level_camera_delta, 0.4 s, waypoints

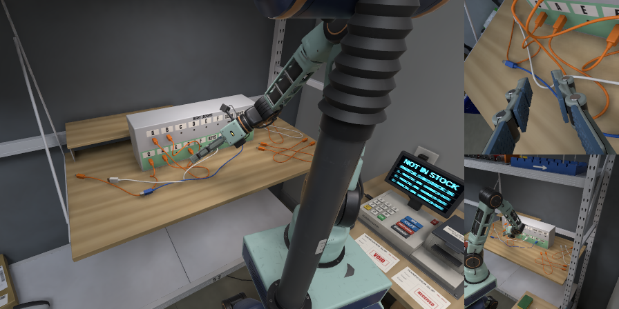R -97 485 707, -79 61 -9, 16 34 93, 30. Camera 583, 2 56 83, 100 -4 0

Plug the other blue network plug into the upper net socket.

R437484442531457484500
